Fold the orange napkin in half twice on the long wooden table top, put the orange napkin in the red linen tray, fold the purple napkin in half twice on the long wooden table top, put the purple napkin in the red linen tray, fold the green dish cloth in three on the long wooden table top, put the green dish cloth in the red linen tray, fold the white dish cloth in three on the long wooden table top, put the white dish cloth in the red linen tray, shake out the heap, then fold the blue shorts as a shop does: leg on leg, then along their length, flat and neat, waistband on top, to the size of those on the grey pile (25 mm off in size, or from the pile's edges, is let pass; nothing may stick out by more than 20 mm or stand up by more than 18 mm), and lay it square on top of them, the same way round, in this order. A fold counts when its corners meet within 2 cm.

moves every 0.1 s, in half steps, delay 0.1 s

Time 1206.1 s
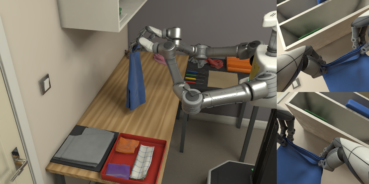C532 R502670671422563501438423516000t517539635i526554636m507556637r489552632e613709713 L492670635432563538562576483000t517459635i526444636m509442637r489449632e568698537

Rt506545475 Lt506455474
Rt506545475 Lt506455474
Rt506545475 Lt506455474
Rt506545475 Lt506455474
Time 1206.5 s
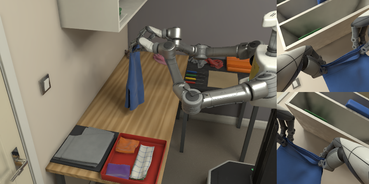C532 R502670671422563501438423516000t517539635i526554636m507556637r489552632e613709713 L492670635432563538562576483000t517459635i526444636m509442637r489449632e568698537

Rt506545475 Lt506455474
Rt506545475 Lt506455474
Rt506545475 Lt506455474
Rt506545475 Lt506455474
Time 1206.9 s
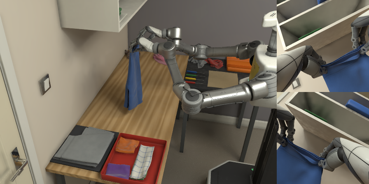C532 R502670671422563501438423516000t517539635i526554636m507556637r489552632e613709713 L492670635432563538562576483000t517459635i526444636m509442637r489449632e568698537

Rt506545475 Lt506455474
Rt506545475 Lt506455474
Rt506545475 Lt506455474
Rt506545475 Lt506455474
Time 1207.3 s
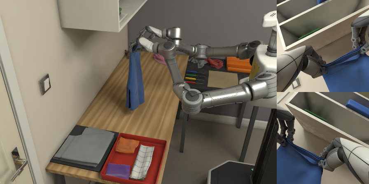C532 R502670671422563501438423516000t517539635i526554636m507556637r489552632e613709713 L492670635432563538562576483000t517459635i526444636m509442637r489449632e568698537

R502502500t506545475 L502502500t506455474
R498514500502500504500t506545475 L502514500500500504500t506455474
R496528502502498508500t506545475 L500530500502498508500t506455474
R498542502502498510500t506545475 L504542498504498510500t506455474
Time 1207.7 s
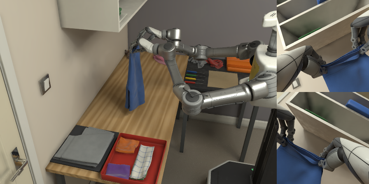C532 R501673672421561501440422515000t517539635i526554636m507556637r489552632e614712712 L491673635430561538560578484000t517459635i526444636m509442637r489449632e568702537

R510550500502500510500t506545475 L514548498502498510500t506455474
R536550492502500508500t506545475 L538548490502498508500t506455474e516550484
R560546486t506545475 L560546484t506455474
R568544484t506545475e536548514 L570544482t506455474
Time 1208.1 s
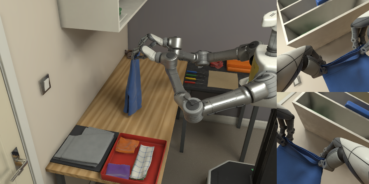C532 R507684670418557501444418514000t517539635i526554636m507556637r489552632e620724713 L498684634427557538556582486000t517459635i526444636m509442637r489449632e572712533

R566544484t506545475e536544514 L566544484t506455474
R562546484500500498500t506545475 L560546486498500498500t506455474
R560548486500500496500t506545475 L558548486498502496500t506455474
R558548486498500494500t506545475 L558548486498502494500t506455474e520532478
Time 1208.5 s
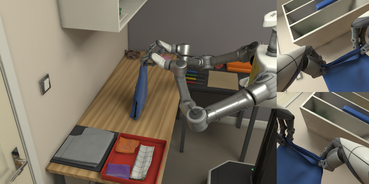C532 R520694667418557501443419514000t517539635i526554636m507556637r489552632e628734715 L511694631427557538557581486000t517459635i526444636m509442637r489449632e576722528

R558548486t506545475 L560550486498500494500t506455474e520532480
R558548486500500496500t506545475 L558548486t506455474e522534482
R558550488500500494500t506545475 L556548486498500496500t506455474e524536482
R556550488500500494500t506545475 L556550486498500494500t506455474e524534484
